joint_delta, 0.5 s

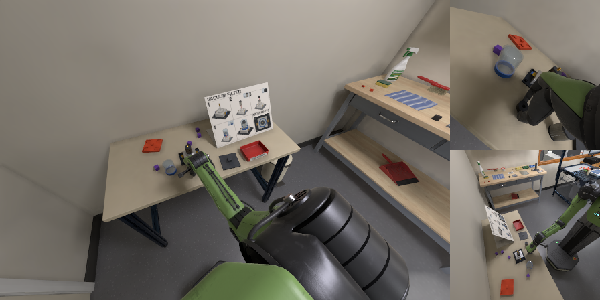R joints 16 4 89 -68 7, 577 -192 865, 0 0 -100, 99 -11 0, 11, tips 15 28 124, 15 64 126, 7 45 63, -10 43 56. Torso joints 791. Head -38 48. Camera 112 -49 1544, 53 -41 -74, -62 -79 0

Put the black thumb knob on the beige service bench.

R501500497500500509t500494500i500507500m500500501r500499500 E501500
